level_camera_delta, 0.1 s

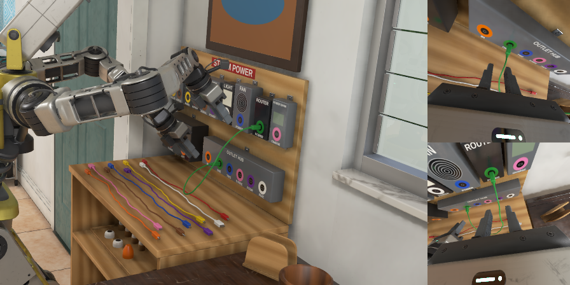R 57 365 1582, 57 76 32, 49 0 -87, 30. L -30 536 1776, 63 74 23, 57 -25 -78, 25. Base. Camera 665, 2 27 96, 100 -7 0

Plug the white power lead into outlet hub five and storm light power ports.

R484519487499515500500 L486508517501484503500 B500500500
